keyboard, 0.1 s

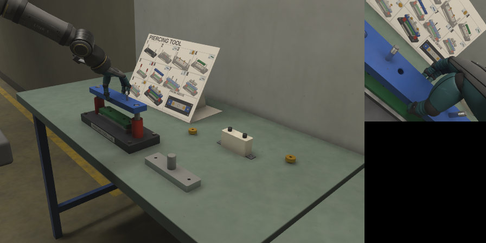R -213 368 1051, 0 100 1, 76 -1 65, 46, tips 12 9 105, 20 68 105, 5 68 106. Base. Camera 500, 1 40 92, 100 -2 0

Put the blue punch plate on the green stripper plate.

> f5 x15
